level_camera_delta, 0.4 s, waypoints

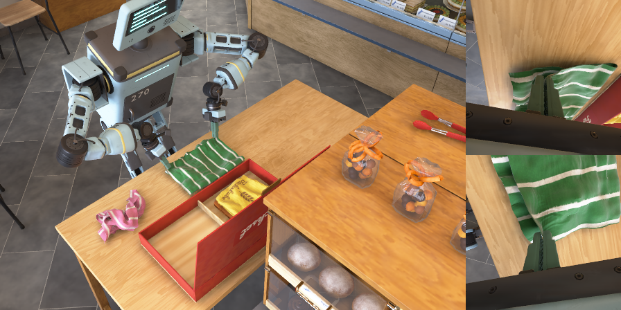R -311 1384 1381, 40 91 -6, 62 -32 -72, 2. L -110 1381 1573, 2 91 -42, 67 -32 -67, 2. Base. Camera 1433, -1 69 72, 100 2 0

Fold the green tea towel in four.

R492517509497501498503 L492516509498499498503 B500500500
